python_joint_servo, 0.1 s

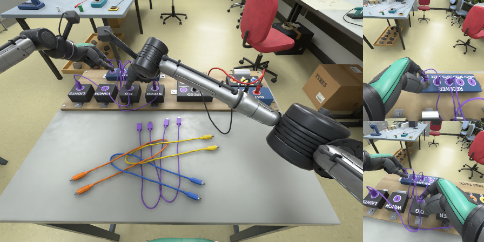R joints 75 5 -67 81 31 -66 90, 597 169 69, 7 56 -82, 99 -15 -2, 2, tips 16 34 125, 17 57 126, 7 45 63, -10 43 56, -22 41 51. L joints 82 48 -69 65 87 -45 39, 716 272 57, 10 -59 -80, -96 -27 8, 2, tips 18 -34 125, 17 -58 126, 7 -45 63, -10 -43 56, -22 -42 51. Torso joints 199. Base. Head 0 40. Camera 160 -1 401, 64 0 -77, 0 -100 0
right.servo_j([1.303, 0.096, -1.170, 1.421, 0.540, -1.157, 1.579])
right.gripper.move(0.002)
right.move_thumb(0.016, 0.034, 0.125)
right.move_index(0.017, 0.057, 0.126)
right.move_middle(0.007, 0.045, 0.063)
right.move_ring(-0.010, 0.043, 0.056)
right.move_little(-0.022, 0.041, 0.051)
left.servo_j([1.425, 0.846, -1.204, 1.131, 1.521, -0.790, 0.684])
left.gripper.move(0.002)
left.move_thumb(0.018, -0.034, 0.125)
left.move_index(0.017, -0.058, 0.126)
left.move_middle(0.007, -0.045, 0.063)
left.move_ring(-0.010, -0.043, 0.056)
left.move_little(-0.022, -0.042, 0.051)
torso.move(0.199)
base.move(0.000, 0.000, 0.000)
head.move(0.000, 0.697)

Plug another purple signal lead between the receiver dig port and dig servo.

right.servo_j([1.312, 0.106, -1.161, 1.375, 0.652, -1.084, 1.416])
right.gripper.move(0.000)
right.move_thumb(0.017, 0.055, 0.118)
right.move_index(0.020, 0.038, 0.119)
right.move_middle(0.006, 0.045, 0.063)
right.move_ring(-0.010, 0.044, 0.055)
right.move_little(-0.022, 0.041, 0.050)
left.servo_j([1.423, 0.779, -1.154, 0.987, 1.651, -0.870, 0.422])
left.gripper.move(0.000)
left.move_thumb(0.017, -0.054, 0.118)
left.move_index(0.019, -0.040, 0.119)
left.move_middle(0.007, -0.045, 0.062)
left.move_little(-0.021, -0.041, 0.051)
head.move(0.003, 0.695)
